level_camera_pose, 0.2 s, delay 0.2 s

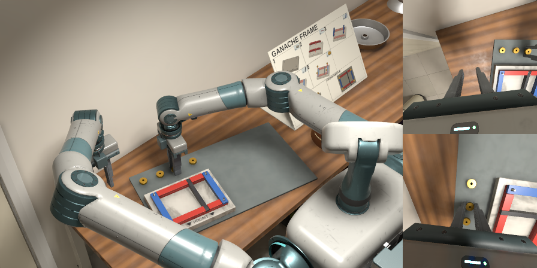R -133 1390 1228, 0 100 0, 44 0 -90, 24. L -334 1277 1063, 0 100 0, 81 0 59, 38. Base. Camera 1413, -2 71 70, 100 3 0
R467848557500600500544500410024 L417819516500600500581500559038 B500500500

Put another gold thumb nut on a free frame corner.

R467839557500600500547500412000
